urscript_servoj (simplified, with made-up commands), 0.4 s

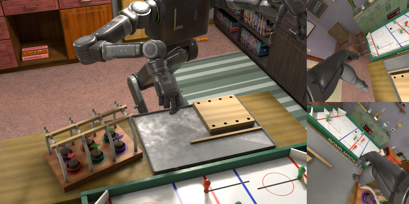R joints 72 70 -60 110 61 -75 46, 503 -357 193, 0 0 -100, 99 -12 0, 23, tips 15 28 124, 24 66 126, 7 66 126, -10 40 66, -21 39 60. L joints 100 10 -48 66 47 -106 38, 599 81 426, 0 0 -100, -100 0 0, 96, tips 15 12 123, 21 -106 124, 4 -106 125, -13 -107 122, -28 -104 102. Torso joints 286. Base. Camera 1406 -931 979, -71 40 -58, 50 87 -2
right: servoj([1.2544, 1.2132, -1.0515, 1.9135, 1.0570, -1.3126, 0.7944])
right: rq_move(193)
right: set_thumb([0.015, 0.028, 0.124])
right: set_index([0.024, 0.066, 0.126])
right: set_middle([0.007, 0.066, 0.126])
right: set_ring([-0.010, 0.040, 0.066])
right: set_little([-0.021, 0.039, 0.060])
left: servoj([1.7479, 0.1783, -0.8313, 1.1482, 0.8203, -1.8560, 0.6621])
left: rq_move(0)
left: set_thumb([0.015, 0.012, 0.123])
left: set_index([0.021, -0.106, 0.124])
left: set_middle([0.004, -0.106, 0.125])
left: set_ring([-0.013, -0.107, 0.122])
left: set_little([-0.028, -0.104, 0.102])
set_torso([0.286])
set_base([0.000, 0.000, 0.0000])

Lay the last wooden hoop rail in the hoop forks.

right: servoj([1.2428, 0.9211, -1.1199, 1.8756, 0.8385, -1.4413, 1.0396])
right: rq_move(192)
right: set_little([-0.021, 0.039, 0.059])
left: servoj([1.7477, 0.1781, -0.8312, 1.1500, 0.8203, -1.8572, 0.6636])
set_base([0.000, 0.000, 0.0002])
